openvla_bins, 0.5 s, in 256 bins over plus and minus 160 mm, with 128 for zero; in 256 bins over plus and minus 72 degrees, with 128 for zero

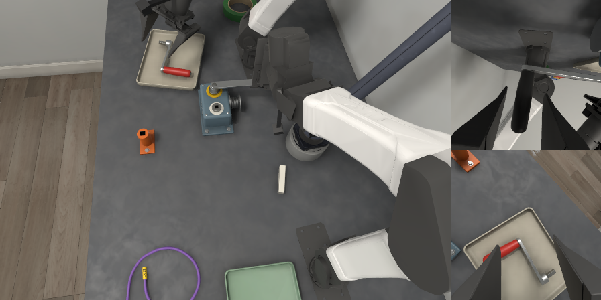R -175 -268 686, -45 58 68, -84 -54 -10, 75. L 111 -186 647, 2 -61 79, -100 -7 -3, 52. Camera 1451, 3 -41 -91

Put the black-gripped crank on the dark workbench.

128 128 128 128 128 128 255 130 125 126 130 129 129 39
